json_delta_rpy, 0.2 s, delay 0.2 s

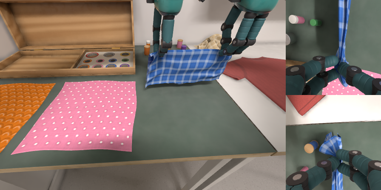R 509 -239 138, 17 -1 -98, -98 0 -17, 0, tips 0 0 145, 12 12 147, -12 13 146. L 515 -69 136, 18 0 -98, -98 -1 -18, 0, tips 0 14 144, 12 -1 144, -12 2 145. Base. Head -3 42. Camera 193 -4 264, 74 -4 -67, -5 -100 0

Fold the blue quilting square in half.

{"left": {"position": {"x": 0.1, "y": 0.3, "z": -0.3}}, "base": {"forward": -44.2, "left": -0.7, "turn_left": -0.1}}
